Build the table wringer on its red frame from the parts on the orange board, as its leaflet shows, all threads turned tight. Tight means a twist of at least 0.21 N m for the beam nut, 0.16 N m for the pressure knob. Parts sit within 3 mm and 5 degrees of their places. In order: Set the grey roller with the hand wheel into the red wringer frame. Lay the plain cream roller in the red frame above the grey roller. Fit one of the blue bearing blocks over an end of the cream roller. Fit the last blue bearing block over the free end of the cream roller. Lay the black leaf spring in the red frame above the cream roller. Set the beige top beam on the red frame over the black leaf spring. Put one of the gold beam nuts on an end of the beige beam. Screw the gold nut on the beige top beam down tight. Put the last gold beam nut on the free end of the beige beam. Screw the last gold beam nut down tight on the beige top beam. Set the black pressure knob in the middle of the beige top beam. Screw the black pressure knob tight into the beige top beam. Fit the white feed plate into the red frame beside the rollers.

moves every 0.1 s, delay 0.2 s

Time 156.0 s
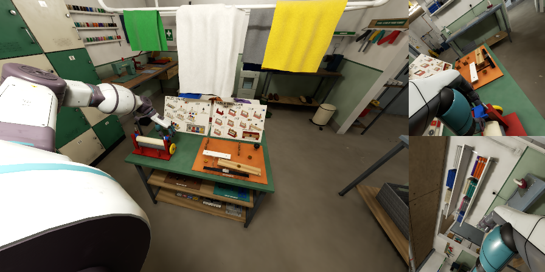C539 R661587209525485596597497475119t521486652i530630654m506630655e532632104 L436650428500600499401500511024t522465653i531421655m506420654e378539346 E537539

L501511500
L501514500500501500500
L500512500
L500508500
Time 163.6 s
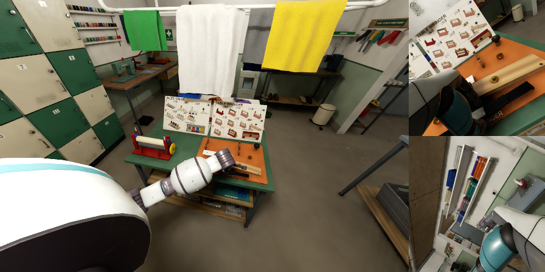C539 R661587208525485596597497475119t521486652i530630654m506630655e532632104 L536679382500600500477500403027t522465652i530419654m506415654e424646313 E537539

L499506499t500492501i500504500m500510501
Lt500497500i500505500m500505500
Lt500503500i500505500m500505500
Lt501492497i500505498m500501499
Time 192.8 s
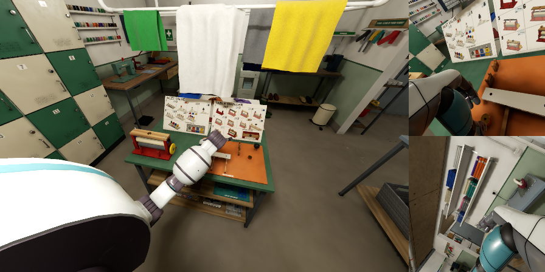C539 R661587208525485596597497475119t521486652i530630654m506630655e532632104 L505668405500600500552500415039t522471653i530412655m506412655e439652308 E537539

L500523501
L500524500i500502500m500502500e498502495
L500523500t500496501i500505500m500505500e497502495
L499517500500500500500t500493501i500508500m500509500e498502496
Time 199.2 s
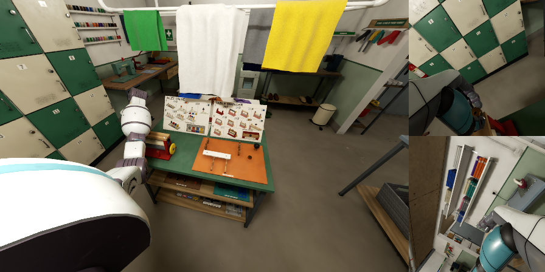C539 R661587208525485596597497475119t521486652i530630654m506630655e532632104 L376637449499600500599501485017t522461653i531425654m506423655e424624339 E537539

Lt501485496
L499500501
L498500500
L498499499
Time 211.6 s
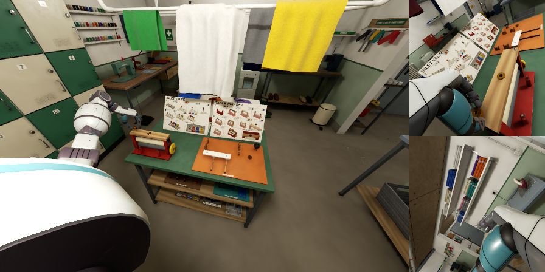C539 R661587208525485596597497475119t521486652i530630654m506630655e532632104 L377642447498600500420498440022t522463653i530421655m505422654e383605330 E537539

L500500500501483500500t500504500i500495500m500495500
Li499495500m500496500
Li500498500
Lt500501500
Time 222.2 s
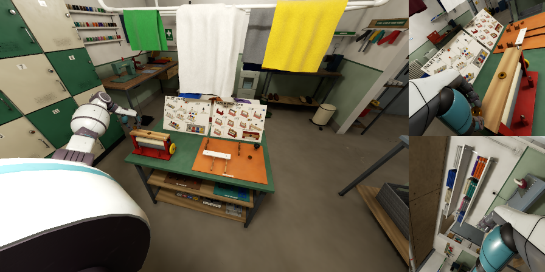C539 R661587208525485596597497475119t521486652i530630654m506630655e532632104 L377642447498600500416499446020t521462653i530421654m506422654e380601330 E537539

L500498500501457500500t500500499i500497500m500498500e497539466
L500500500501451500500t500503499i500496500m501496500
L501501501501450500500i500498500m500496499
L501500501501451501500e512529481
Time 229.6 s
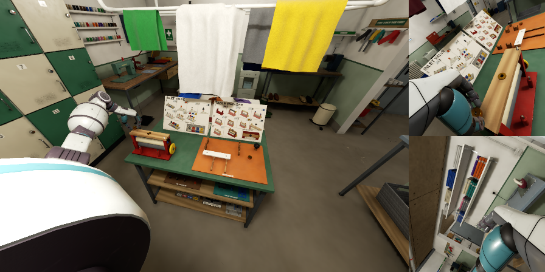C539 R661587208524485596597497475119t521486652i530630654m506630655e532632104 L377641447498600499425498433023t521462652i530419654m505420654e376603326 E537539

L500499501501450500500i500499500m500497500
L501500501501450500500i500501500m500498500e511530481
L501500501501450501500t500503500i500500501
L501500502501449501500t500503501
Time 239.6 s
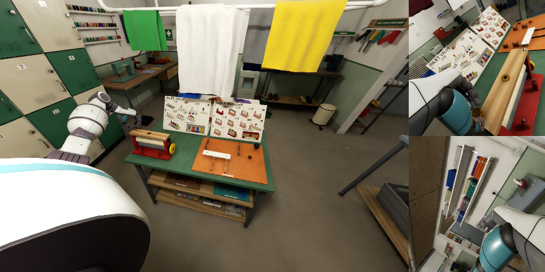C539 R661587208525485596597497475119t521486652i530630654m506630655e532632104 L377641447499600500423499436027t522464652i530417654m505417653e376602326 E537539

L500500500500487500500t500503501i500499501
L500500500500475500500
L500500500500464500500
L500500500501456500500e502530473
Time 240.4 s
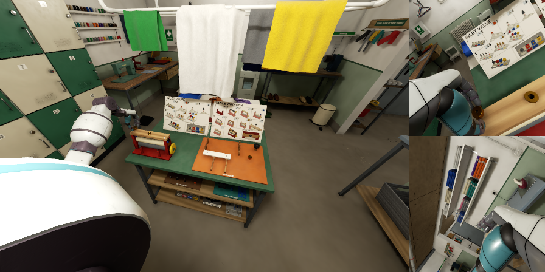C539 R661587209525485596597497475119t521486652i530630654m506630655e532633105 L377641448500600499497499400032t521468653i530416655m505416654e377617314 E537539

L501500501500449501500
L501499501500448502500
L501501501500447502500
L501501501499446502500t500499500i500501500
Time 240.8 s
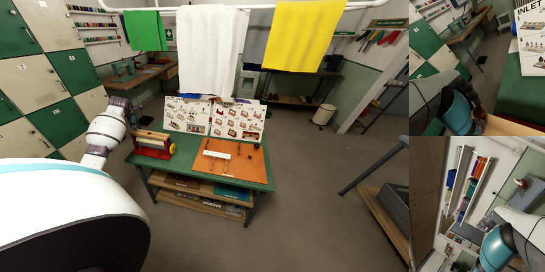C539 R661587209525485596597497475119t521486652i530630654m506630655e532633105 L377641448501600500556499417032t521468653i530416655m505416654e384622316 E537539

L501502500499454502500t500496500i500504500m500504500
L501501500499465502500t500495499i500504499m501501500
L501501500499479502500t500501500i500501500
Lt500499500i500501500m500502500
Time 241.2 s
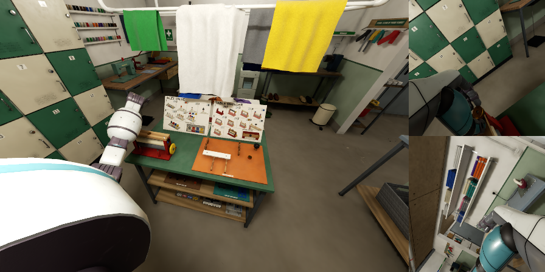C539 R661587209525485596597497475119t521486652i530630654m506630655e532633104 L377642448500600501596500473028t522466653i530418655m505418654e399622328 E537539

L500500499499498501500t500498500i500499500m500504500
Lt500497500
Lt500497500m500504500
Lt500502500m500504500
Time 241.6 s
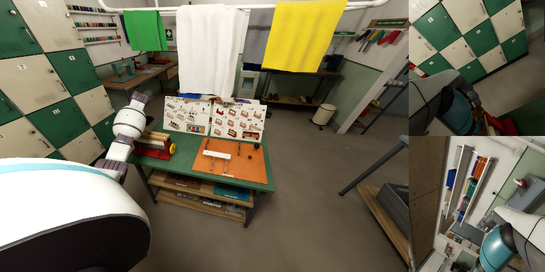C539 R661587209525485596597497475119t521486652i530630654m506630655e532632104 L377642448499600500599501486025t522464653i530418655m506420654e404621333 E537539

Lm500504500
Lm500505500
Lm500504500
Lm500505500
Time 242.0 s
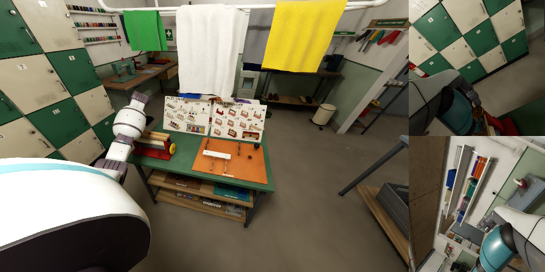C539 R661587208525485596597497475119t521486652i530630654m506630655e532632104 L377642448499600500599501486024t522465653i530418654m506425654e404621333 E537539

Lm500505500
Lt500497500i500502500m500501500
Lt501484496i500510497m500504497
Lt503472491i499518494m501508495
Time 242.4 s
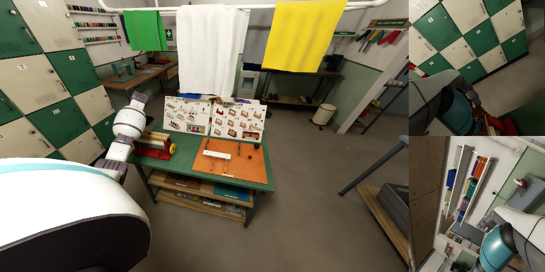C539 R661587209525485596597497475119t521486652i530630654m506630655e532632104 L377642448499600500599501486022t522465653i530418654m506429655e404621333 E537539

Lt503474491
Lt502479493i499514496m500507497
L500500501500515500500t503477492i500516495
L500500501499535500500t503474491i500518494m500508496
L499500500499549500500t504472490i500520493m501509496e460507463
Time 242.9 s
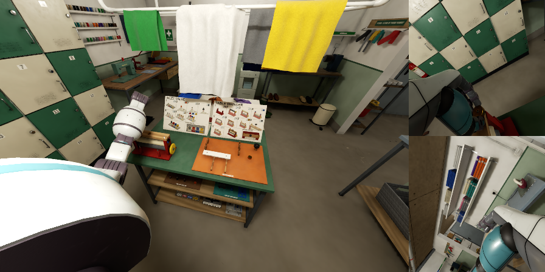C539 R661587208525485596597497475119t521486652i530630654m506630655e532632104 L377642448499600500599501485016t521461652i529420654m506430653e404621333 E537539

L499499500500553499500t504470489i500521493m501509496
L499499500500553498500
L500499501501552498500t503470488i499523492m501508497
L501499501501537499500i498524492m501506498
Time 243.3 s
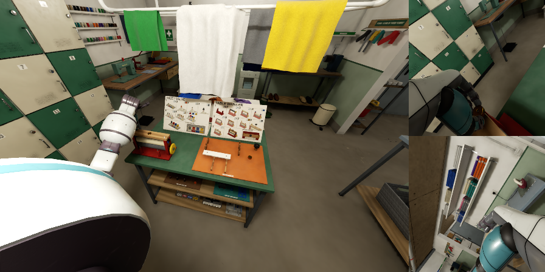C539 R661587208524485596597497475119t521486652i530630654m506630655e532632104 L377642448498600499573501432014t522460652i530420654m505433653e390623321 E537539

L501499501501517499500
L502499501
Lt501470488i501526491m500503499
L503499501500501499500
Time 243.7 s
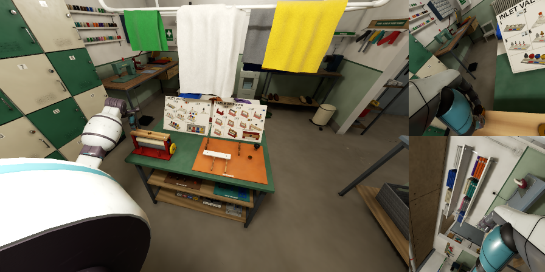C539 R661587209524485596597497475119t521486652i530630654m506630655e533632104 L377642447498600500529500404012t524460652i529419655m506436652e381621314 E537539

L502500501500514499500
L502500501499533499500
L502499501499538500500
L502499502500523499500t498471488m501501499
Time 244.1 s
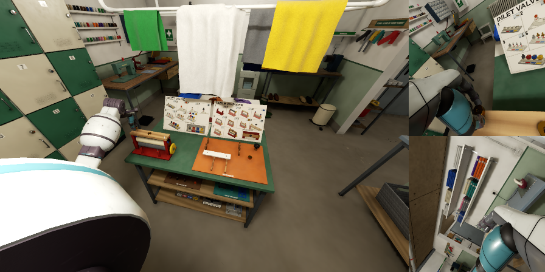C539 R661587208524485596597497475119t521486652i530630654m506630655e532632104 L376642447499600500522500403012t524459652i531419655m505436652e380621313 E537539

L503499501500508499500
Li498527490m501498501
hold
L504499500499507500500
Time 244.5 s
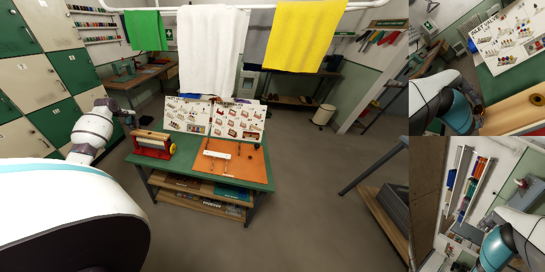C539 R661587208524485596597497475119t521486652i530630654m506630655e533632104 L376642447499600500488500401010t522458652i531418655m506438651e377616313 E537539

L504499500499525500500
L504499500499539499500
L504499500499531499500
L505499499499515499500
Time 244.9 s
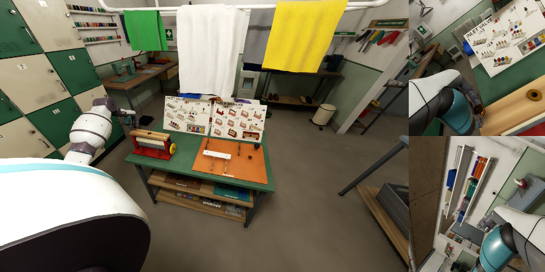C539 R661587208524485596597497475119t521486652i530630654m506630655e533632104 L376642448498600500467500406010t522458652i530418655m506438652e375611316 E537539

Lt505473489i500529489m500497501
hold
Lt507477492i500521493m500502498
Lt503490497i499509497m500501499
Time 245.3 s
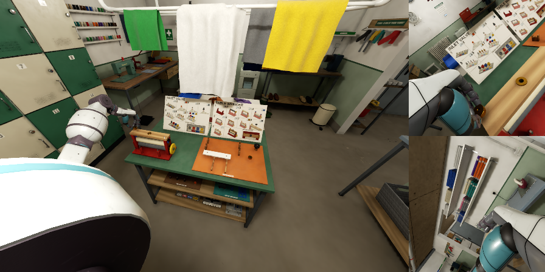C539 R661587208524485596597497475119t521486652i530630654m506630655e533632104 L376642448499600501449500414008t516456651i530418655m507439651e374608318 E537539

Lt500500499i499500500m500500501
Lt500501500i499499500m500499501
Lm500498501
Lt501500500i500499500m500497500
Lt501501500i500499500m500495500
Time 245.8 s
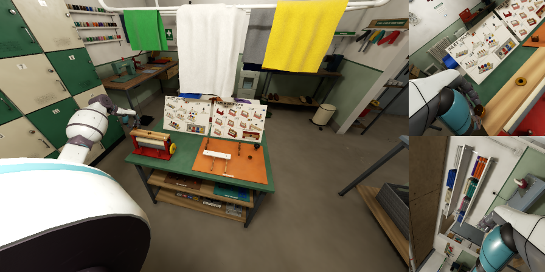C539 R661587208524485596597497475119t521486652i530630654m506630655e533632104 L376642448499600500448500414010t515458651i530416655m506439651e374608318 E537539

Lt502506500i500495499m500488501
Lt504511501i500493499m501482502
Lt504509502m501473503
Lt503504502i500499500m501474503
Lt502501501i500502500m500486502
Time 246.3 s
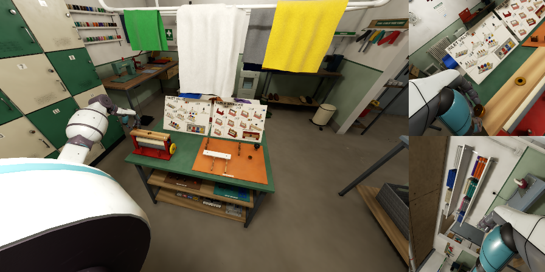C539 R661587208524485596597497475119t521486652i530630654m506630655e533632104 L376642448499600500448500415022t517464651i530412655m506432651e375608319 E537539

L499501500i500504500m499501501
Li500504500m499507501
Lm499507500
Li500503500
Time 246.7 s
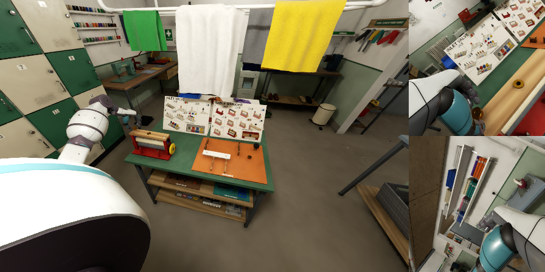C539 R661587208524485596597497475119t521486652i530630654m506630655e532632104 L376642448499600500448499415037t521468653i530412654m506410654e374608319 E537539

hold
Li500502500
L500500500500499500500
L500499500500493500500
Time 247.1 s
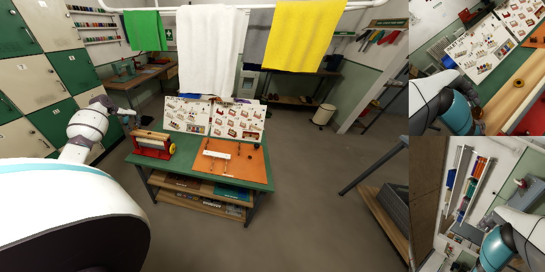C539 R661587208525485596597497475119t521486652i530630654m506630655e532632104 L376642448499600500448499415033t521468653i530415654m506415654e374608319 E537539

L500498499500484500500
L501498499500472500500
L501500500501463501500m500501500
L501501500501465501500t500497500i500504500m500504500
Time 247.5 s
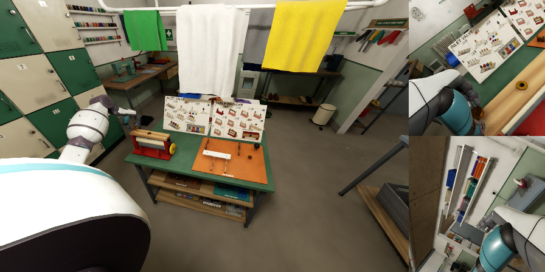C539 R661587208525485596597497475119t521486652i530630654m506630655e532632104 L376642447499600499462499408033t521468653i530416654m506415654e374612315 E537539

L501502500501473501500m500505500
L500501501501484500500t500496500i500501500m500505500
Lt500497500i500499500m500505500
Lt500497500i500498500m500505500
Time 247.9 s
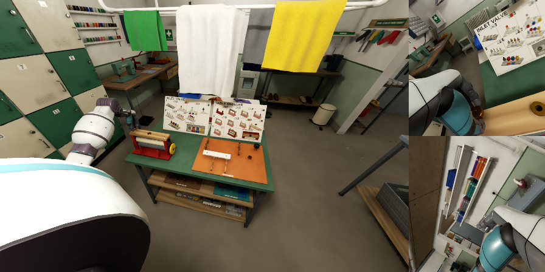C539 R661587209525485596597497475119t521486652i530630654m506630655e532632104 L377642447499600500503500400028t521467653i530418655m506418654e376616312 E537539

L500500499t500497500m500505500
Lt500497500m500505500
Lt500497501m500500499
Lt500497500m500499499
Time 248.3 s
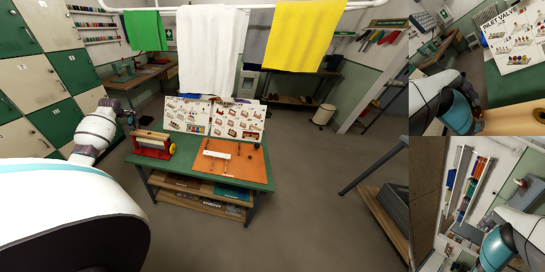C539 R661587208525485596597497475119t521486652i530630654m506630655e532632104 L377642447499600500508500400022t521463653i530416655m506424655e376617312 E537539

Li500503499m500503499
Lt502486495i500511497m501508498
L500500500500501500500t502480493i500515496m501510497
L500500500499515500500t502480493
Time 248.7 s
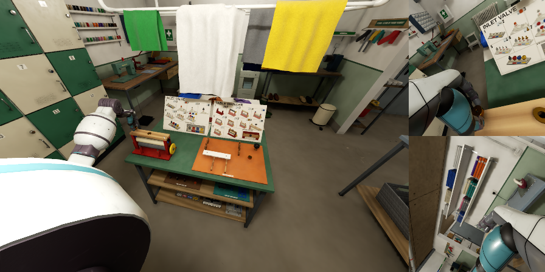C539 R661587208525485596597497475119t521486652i530630654m506630655e532632104 L377642447499600500508500400019t521460653i530418654m505425655e376617312 E537539

L501499500499533500500t502479492i499514496m500509496
L500499500500544500500t502478492i499515496
L501499500500547499500t499478492e496474522
L502499500499546499500t497474490i500520494m501508497
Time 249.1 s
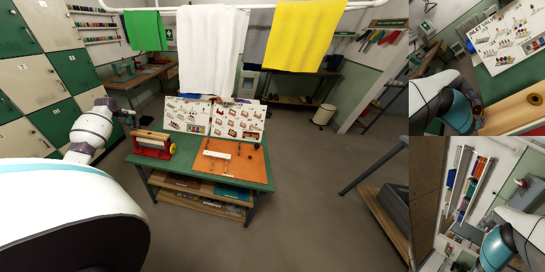C539 R661587208524485596597497475119t521486652i530630654m506630655e532632104 L377642447498600499478499402016t525459652i530418654m505427654e374614313 E537539

L503499500499543499500t497472488i500523492m502509496
L503499500499540499500t497471488e500455534
L503498499499533499500t495471488m502507497e499454529
L502498497499519500500t497470488i499521493m501506497
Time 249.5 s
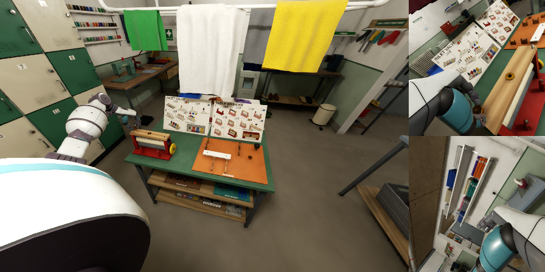C539 R661587208525485596597497475119t521486652i530630654m506630655e532632104 L376642448499600500425499434013t528458652i530418654m505431653e374602323 E537539

hold
hold
hold
Lt500482493i500514496m501503498
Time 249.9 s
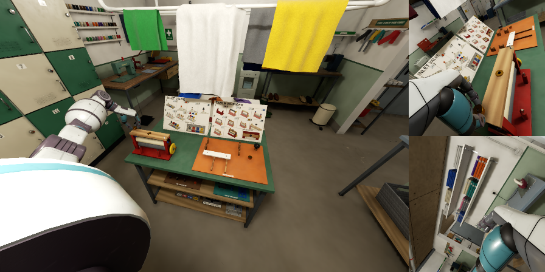C539 R661587208525485596597497475119t521486652i530630654m506630655e532632104 L376642448499600500412499453013t525458652i529417654m505433652e374590331 E537539

Lt500497499i500502499m500500499
Lt500501500i500499500m500499500
hold
Lt500499499i500499500m500500499
Lt501499499i500498500m501501499
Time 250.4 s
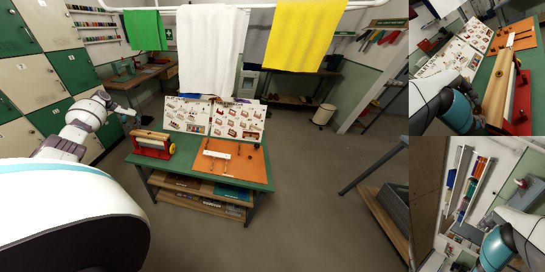C539 R661587208525485596597497475119t521486652i530630654m506630655e532632104 L376642448499600500412499453018t525462653i529417654m505430653e374590331 E537539

Lt501502499i500495500m501498499
Lt499506500i500494500m501491500
Lt497507500i500496500m501486500
Lt497505501i501499500m501486501
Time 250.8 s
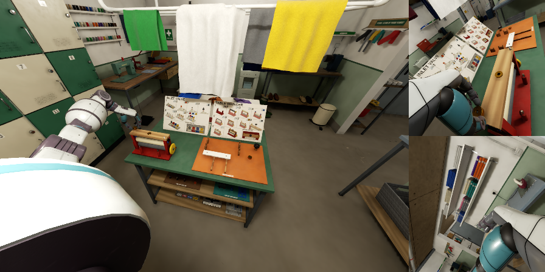C539 R661587208524485596597497475119t521486652i530630654m506630655e532632104 L376642448499600500411499454023t525463652i529413654m505427653e374590331 E537539

L500500499500496500500t497502501i501502500m501493501
L501501500500487500500i501503500m500500501
L502501500500476500500i500503500e489522475
L501500499500465499500i500503500e491534467
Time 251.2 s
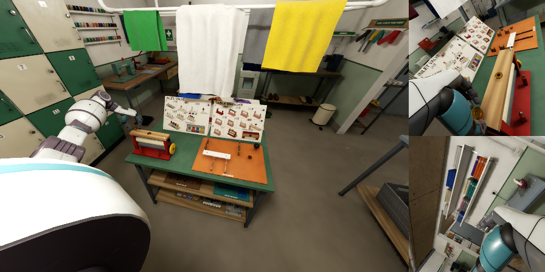C539 R661587208525485596597497475119t521486652i530630654m506630655e532632104 L376642448499600500413499450037t522469653i530412654m506413654e373591331 E537539

L500500499500458499500
L500500500501455500500i500502500
L501500501501456501500t500498500m500501500e497523474
L501502500501463501500t500495500i500504500m500504500
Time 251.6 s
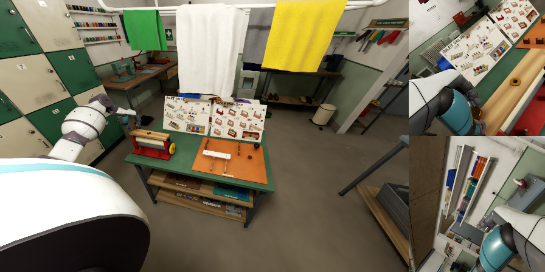C539 R661587208525485596597497475119t521486652i530630654m506630655e532632104 L377642447500600498449498414034t521469653i530415654m506415654e369601319 E537539

L501502501501473501500i500504500m500505500
L501502501501485501500t500495500i500504500m500505500
Lt500496500i500504500m500505500
Lt500496500i500504500m500505500
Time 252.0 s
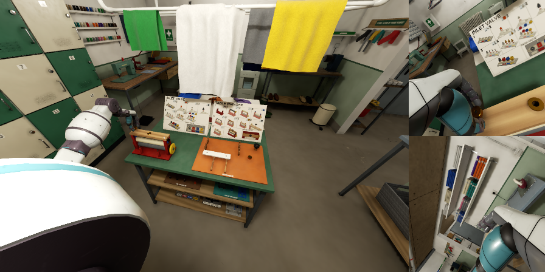C539 R661587208525485596597497475119t521486652i530630654m506630655e532632104 L377642447500600499494499400025t522465653i530419654m506419654e368609311 E537539

L500500500500500500500t500496500i500499500m500499500
Lt500494498i500504499m500502499
Lt501482494i499512496m500506497
Lt503471489i499521493m501511496
L500500500500503500500t504468487i499522492m501512495
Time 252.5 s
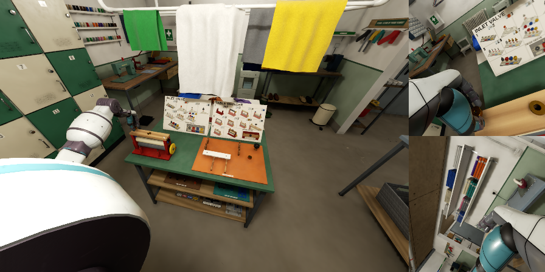C539 R661587208525485596597497475119t521486652i530630654m506630655e532632104 L377643447499600499497499400020t522461653i530420655m506421655e369609311 E537539

L499500500500518500500i499522492m501512495
L499500500500534500500
L499500499500542500500t502469488i500522492
L499499499500544499500m501510496
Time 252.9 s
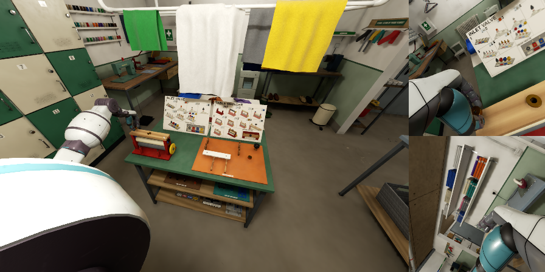C539 R661587208525485596597497475119t521486652i530630654m506630655e532632104 L377643447499600500480499402017t524459653i529421654m505424654e368608311 E537539

L499499500500533499500t496470488i500522492
L499499500500516499500
Lt493472488i498516494m501512495
hold
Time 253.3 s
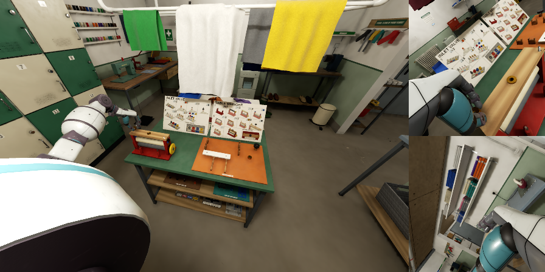C539 R661587208525485596597497475119t521486652i530630654m506630655e531632104 L377643447499600501433500425011t529456652i531427653m505423654e369600320 E537539

Lt492473488m502513494
L498500502499509501500
L498500502499523501500t490474489m502514494e506476524
L497500502499531500500e507462532
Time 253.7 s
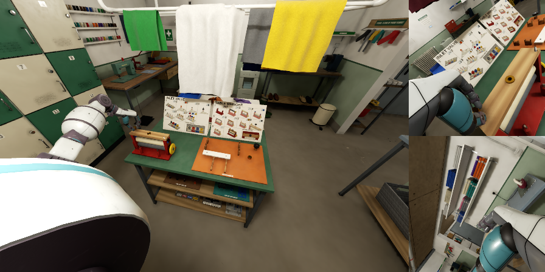C539 R661587208525485596597497475119t521486652i530630654m506630655e532632104 L377643447500600500430500429011t529455652i530427653m505422654e369599322 E537539

L495499503500522500500t496474489i500514494m501512496
L494498504500509500500
hold
hold
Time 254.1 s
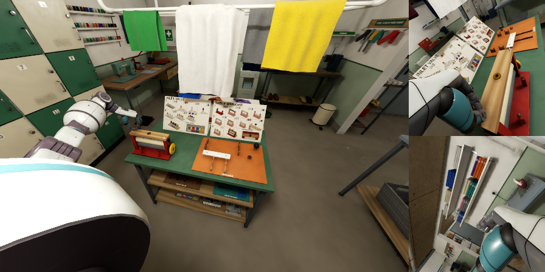C539 R660587208525485596597497475119t521486652i530630654m506630655e531632105 L377643446500600500412500453001t533448650i530431652m505422655e371590330 E537539

Lt496482492m501512495
Lt494490495i499506497m501508496
Lt491506501i499495501m501500498
Lt488526507i500486503m501493500
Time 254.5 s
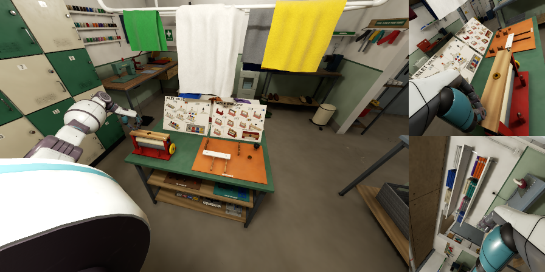C539 R660587208525485596597497475119t521486652i530630654m506630655e531632105 L377643447500600500411500454000t535445649i530431652m505423655e371589330 E537539

Lt487530508i500484503m501492501
Lt485535508m500493501
Lt483530504i500496500m500497500
Lt493509501
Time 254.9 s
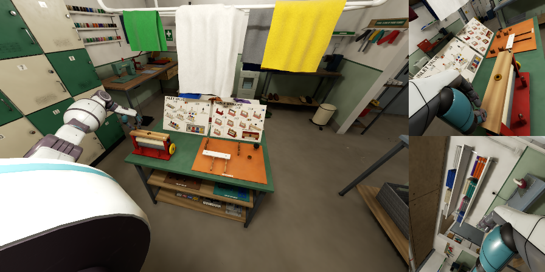C539 R661587209525485596597498475119t521486652i530630654m506630655e531632105 L377641447499600500412499453022t529459652i530418654m506417654e371589331 E537539

L501500501500499500500t500497500
L502498499500490501500t503492499
L501497499500478501500t503493499e487516476
L500498499500466500500e492535468
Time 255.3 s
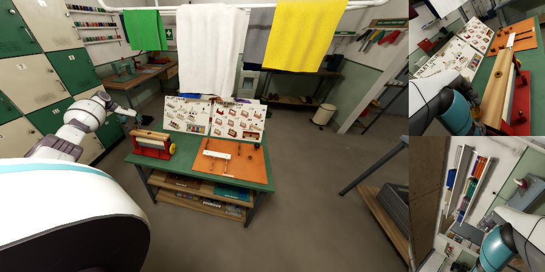C539 R661587208525485596597497475119t521486652i530630654m506630655e532632104 L377643447500600499413499451038t519473654i530416654m506415654e372589330 E537539

L500499500501458499500e506553468
L500501500501454500500e510551470
L500499501501454501500
L501499500501455501500
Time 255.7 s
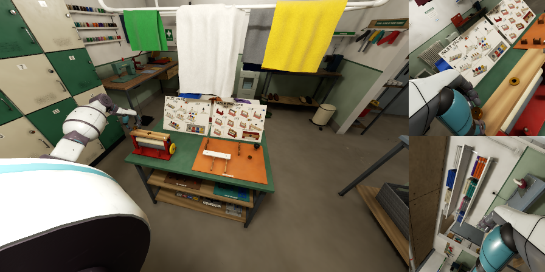C539 R661587208525485596597497475119t521486652i530630654m506630655e532632104 L377642447500600499455499411033t521468653i530416654m506415654e371607317 E537539

L501501500501455501500e509521489
L501502501500454501500
L502502501500456501500t500499500i500501500m500502500
L502502501501462502500t500496500i500503500m500504500
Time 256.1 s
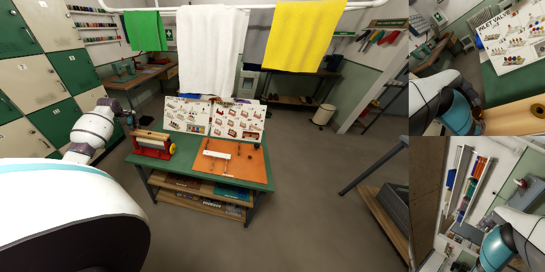C539 R661587209525485596597497475119t521486652i530630654m506630655e532633105 L377642448500600499510499400033t521468653i530416654m506415654e373614312 E537539

L502502501500472502500t500494500i500506500m500504500
L501501501500485501500t500496500m500504500
L500501500t500497500m500504500
Lt500497500i500497500m500504500
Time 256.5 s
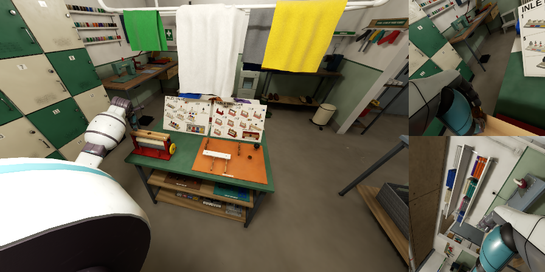C539 R661587209525485596597497475119t521486652i530630654m506630655e532633104 L377643448500600500555500416025t521464653i530419654m506419654e379618315 E537539

Li500497500m500504500
Lt500496500m500499500
Lt501492498i500508499m500503499
Lt502481494i499515496m500507497
